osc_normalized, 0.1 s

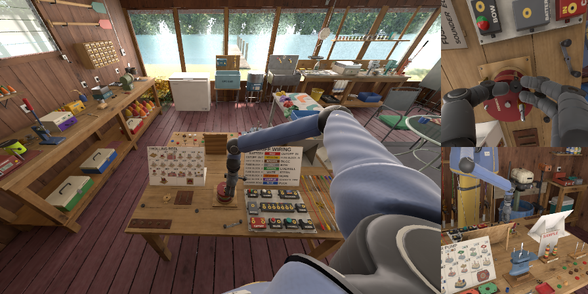R 636 -315 102, 0 0 -100, -79 61 0, 18, tips 0 -21 158, 15 19 160, -15 20 160. Base. Camera 137 -40 936, 72 -28 -63, -37 -93 0

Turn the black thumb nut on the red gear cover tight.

[-0.001, 0.003, 0.000, 0.000, 0.000, 0.280, 0.73, 0.000, 0.000, 0.000, 0.000, 0.000, 0.000, 0.000, 0.000, 0.000, 0.000, 0.000, 0.000]
